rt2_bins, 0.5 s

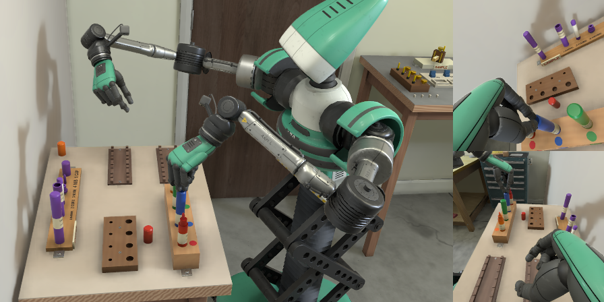R 528 -270 186, -48 31 -82, 53 85 0, 21, tips 15 22 124, 15 72 126, 7 43 74, -10 40 66, -22 39 60. L 533 123 157, 1 0 -100, -100 3 -1, 0, tips 15 -39 124, 17 -52 126, 7 -44 68, -10 -41 60, -21 -40 55. Base. Camera 956 1001 843, -45 -73 -51, -88 47 9

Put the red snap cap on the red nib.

0 128 128 128 128 128 128 200 128 128 128 128 128 128 128 128 128 128 128 128 128 128 128 133 126 160 130 126 108 234 128 145 130 126 108 131 128 128 132 128 129 131 128 129 130 128 128 128
